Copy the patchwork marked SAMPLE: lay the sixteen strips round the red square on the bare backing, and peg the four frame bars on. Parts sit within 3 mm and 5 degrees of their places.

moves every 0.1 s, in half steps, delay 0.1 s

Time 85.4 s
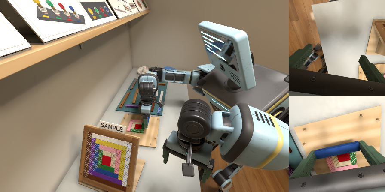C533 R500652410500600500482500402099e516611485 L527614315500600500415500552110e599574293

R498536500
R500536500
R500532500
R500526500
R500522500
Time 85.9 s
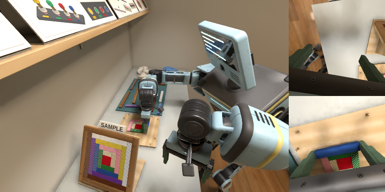C533 R500661410500600500482500402099e516615485 L527614315500600500415500552110e599574293

R498512500
R496506500
R496502500
R496502502
hold
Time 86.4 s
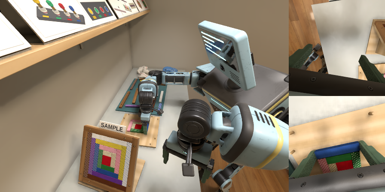C533 R499664410500600500482500402099e516617486 L527614315500600500415500552110e599574293

R500502500
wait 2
R500500500
hold
R500500500500500500510
R500500500500500500507
hold
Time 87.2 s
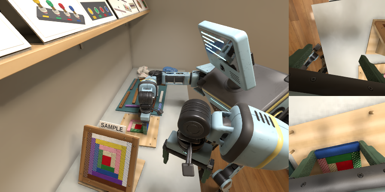C533 R499665410500600500482500402099e516617486 L527614315500600500415500552110e599574293

hold
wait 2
R500480500
R500458500
R504438506500508502500
R509432514500520500460
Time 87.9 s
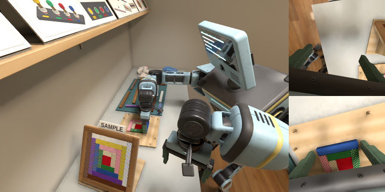C533 R499660410500600500482500402106e516615485 L527614315500600500415500552110e599574293

R517448529500534500460
R522474541502548500460
R524490547500554500460e514490545
R526496549500554500460e517494553
R527500551500554500500e520496551
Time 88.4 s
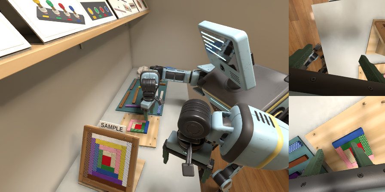C533 R503649419500600500449500414057e518610493 L527614315500600500415500552110e599574293

R527502551500556498500
R527500551500556498500
R528500549500556500500
R528502549500556500500
R527502551500554498500
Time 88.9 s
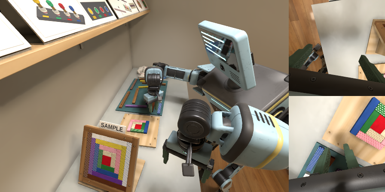C533 R512649434499600500410499456031e526610510 L527614315500600500415500552110e599574293

R527506551500554498500
R528508549500556500500
R526510547500554500500
R524512543500552500500
R518510533500540500500
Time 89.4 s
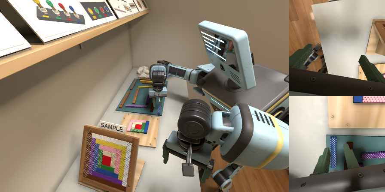C533 R518651446500600499400500500031e534611521 L527614315500600500415500552110e599574293

R511506521500526500500
R504504508502512498500
R500502502502504498500
hold
hold
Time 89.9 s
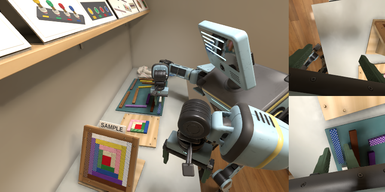C533 R521652451500600500403500522031e537612525 L527614315500600500415500552110e599574293

R502514500e504498506
R502528500
R502536500
R504536500
R504532500
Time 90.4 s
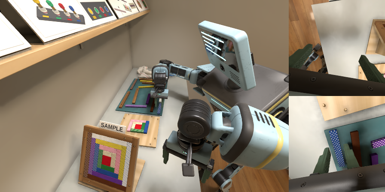C533 R521657451500600500403500522031e538612526 L527614315500600500415500552110e599574293

R502526500
R500520498
R498514498
R500508500
R500504500
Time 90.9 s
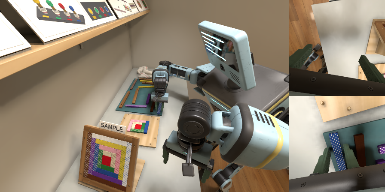C533 R522664451500600500403500522031e538615526 L527614315500600500415500552110e599574293

R500502500
hold
hold
R500500500500500500483
hold
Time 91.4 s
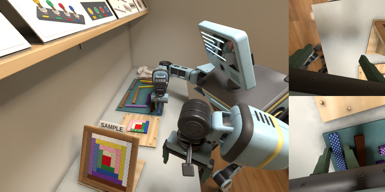C533 R522665451500600500402500522024e538615526 L527614315500600500415500552110e599574293

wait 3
R500500500500500500494
hold
hold
R500480500
R500458500
R496440496500504500500
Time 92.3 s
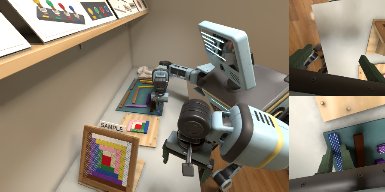C533 R522660451500600500403500522019e538614526 L527614315500600500415500552110e599574293

R491434488500512500500
R477448473500528500500e473474471
R466472458500540500500e464482456
R456488450500548500500e460490450
R453498444500552500500
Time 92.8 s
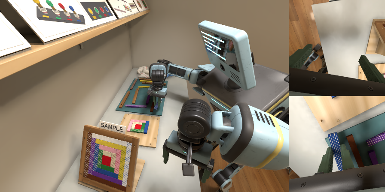C533 R515649443501600500413501549019e531609517 L527613315500600500415500552110e599574293

R451500441500552502500
R451498440500552502500
R453500440498552502500
R451500440498552502500
R451500442500550500500
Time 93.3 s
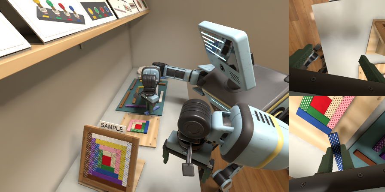C533 R503649428500600500442500582019e523608503 L527613315500600500415500552110e599574293

R451500442500550500500
R451500442500552502500
R451500442500552502500
R453500442500552500500e487488433
R453502442500550500500
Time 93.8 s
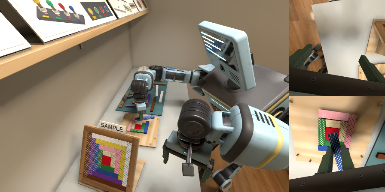C533 R489649412500600500487500599019e516607485 L527614315500600500415500552110e599574293

R453502444500542502500
R457504448500534502500
R470502462498520502500
R481502477
R491502490
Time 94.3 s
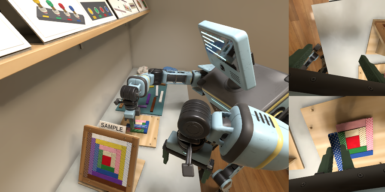C533 R479650399500600500518500598019e515606468 L527614315500600500415500552110e599574293

R498500496500500500500
R500500500
hold
hold
R500510500502500502500
R500522500502500504500
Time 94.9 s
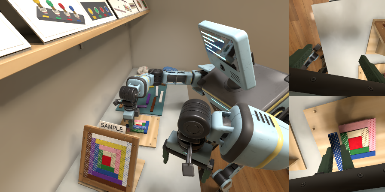C533 R478650398499600500518500598019e515606466 L527614315500600500415500552110e599574293

R500530500502500506500
R498532502502502508500
R500532500
R500530500500500504500
R500524500
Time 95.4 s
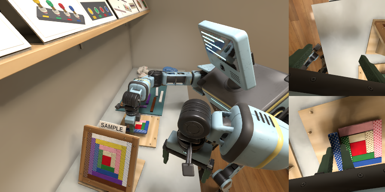C533 R478658398495600501519500598019e514609467 L527614315500600500415500552110e599574293

R500518500500500502500
R500512502
R500506504
R500502504
R500502502
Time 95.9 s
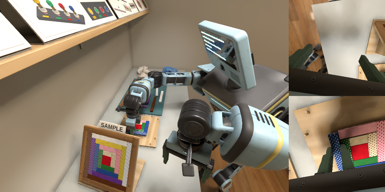C533 R478662399493600501519500598019e514611468 L527614315500600500415500552110e599574293

hold
hold
hold
R500500502500500500510
R500500500500500500507
R500500500
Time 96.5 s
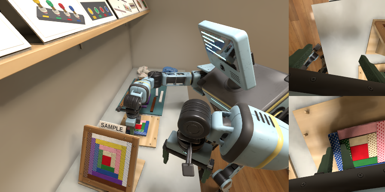C533 R478662399493600501519500598029e514611469 L527614315500600500415500552110e599574293

hold
hold
hold
R500484500
R502464502
R503446516
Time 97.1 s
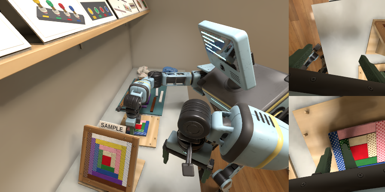C533 R478661399493600501519500598026e514611469 L527614315500600500415500552110e599574293

R502444536500500500510
R503456570500500498500
R507476598
R508490617
R508498621500500498500e527500605
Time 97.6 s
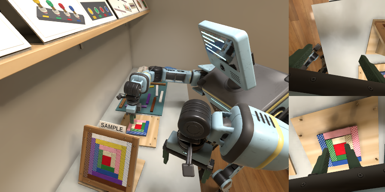C533 R479649413494600501519500598036e516606482 L527614315500600500415500552110e599574293

R508502623e535502604
R508500625e541508600
R508500625500500498500e547508594
R508500625e552504587
R508500623500502498500
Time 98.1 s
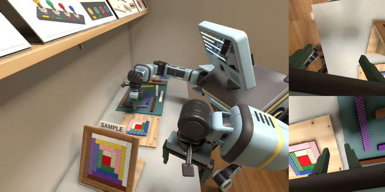C533 R481649450495600501519500598036e529608515 L527613315500600500415500552110e599574293

R510502623500502496500
R510502623
R508500625
R508500625
R508500623500500498500
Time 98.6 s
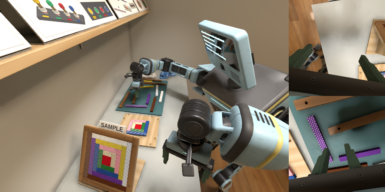C533 R483649480497600501520500598036e542610530 L527614315500600500415500552110e599574292

R508500623
R508500625500500498500
R508500623
R508500623500500498500
R508502623
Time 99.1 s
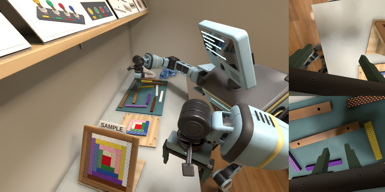C533 R485649514498600500520500598036e557611540 L527614315500600500415500552110e599574293

R508502623
R508506623e518506509
R508510621500500498500e508506504
R506512616e500502500
R505512606e490498496
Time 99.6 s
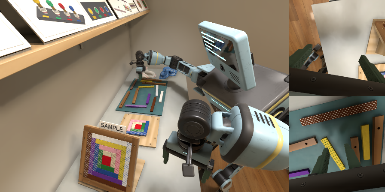C533 R488651551500600500520500598036e563612543 L527614315500600500415500552110e599574293

R504510580
R502506548
R499502520
hold
hold
